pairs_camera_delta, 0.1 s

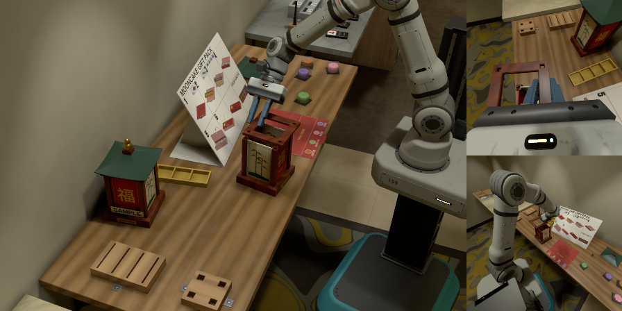R 66 -101 1742, -34 94 -4, -88 -30 37, 23. Base. Camera 1242, 1 -78 -62

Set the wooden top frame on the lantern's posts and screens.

position x=+11 y=-5 z=+27 rotation rx=+0.1 ry=+0.7 rz=+0.2 grip=-23 | base forward=+0 left=+0 turn_left=+0.0
